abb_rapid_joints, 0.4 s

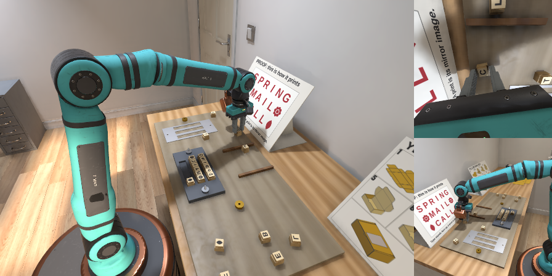R joints -29 6 103 0 71 -87, 624 316 865, 0 0 -100, -89 -45 0, 29. Camera 424 -503 1419, 6 81 -58, 100 -9 -2
MoveAbsJ [-29.4,6.3,102.7,-0.2,71.0,-87.1], vmax, fine, tool0;
g_MoveTo 29.0;

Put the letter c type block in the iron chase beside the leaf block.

MoveAbsJ [-29.5,6.4,102.8,-0.2,70.9,-87.0], vmax, fine, tool0;
g_MoveTo 14.9;
